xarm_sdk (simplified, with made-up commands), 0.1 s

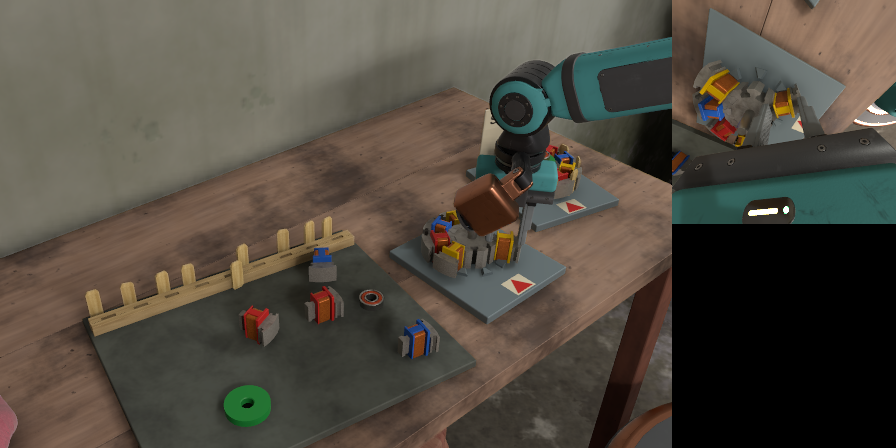R 365 -368 61, 0 0 -100, -90 43 0, 37. Camera 855 439 710, -22 -79 -57, -96 27 0
arm.set_servo_cartesian([365.0, -367.8, 60.7, -179.8, -0.1, -115.7])
arm.set_gripper_position(285)

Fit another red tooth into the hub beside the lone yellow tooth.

arm.set_servo_cartesian([364.9, -368.3, 66.5, -179.7, -0.1, -115.7])
